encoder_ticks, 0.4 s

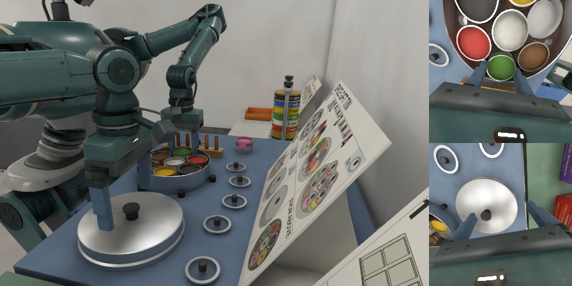R joints 103 73 -99 127 -84 91 -126, 348 -288 112, -1 0 -100, 0 -100 0, 110. L joints 115 23 -121 128 96 -60 7, 306 72 50, 0 0 -100, -100 1 0, 56. Torso joints 378. Base. Camera 587 -636 365, -24 90 -36, 97 26 0
3222,2878,921,3497,1087,3079,616,110,3351,2311,671,3508,3143,1363,2127,56,378,0,0,2048

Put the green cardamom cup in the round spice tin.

3222,2878,921,3497,1087,3079,616,110,3342,2307,663,3506,3128,1369,2135,47,378,0,0,2048
